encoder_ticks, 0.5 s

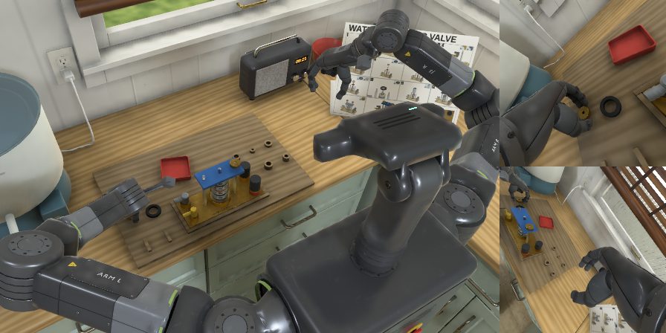R joints 90 67 -64 106 -88 79 -172, 458 -291 302, 0 -1 -100, 85 52 0, 52, tips 15 13 124, 24 80 125, 6 81 125, -10 40 66, -22 39 60. L joints 97 47 -124 100 -133 46 -100, 531 241 29, -1 0 -100, -100 -2 1, 30, tips 14 -24 124, 24 -68 125, 6 -70 126, -10 -43 57, -22 -41 51. Torso joints 357. Base. Camera -178 337 994, 55 -36 -75, -50 -87 5
3075,2814,1325,3256,1044,2945,92,52,15,13,124,24,80,125,6,81,125,-10,40,66,-22,39,60,3147,2577,643,3184,534,2566,910,30,14,-24,124,24,-68,125,6,-70,126,-10,-43,57,-22,-41,51,357,0,0,2048

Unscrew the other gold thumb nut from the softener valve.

3075,2814,1325,3257,1044,2945,92,52,15,14,124,24,80,126,6,80,125,-10,40,66,-21,39,60,3241,2606,650,3226,655,2574,773,38,15,-20,124,24,-74,125,6,-73,126,-10,-40,66,-21,-38,58,357,0,0,2048
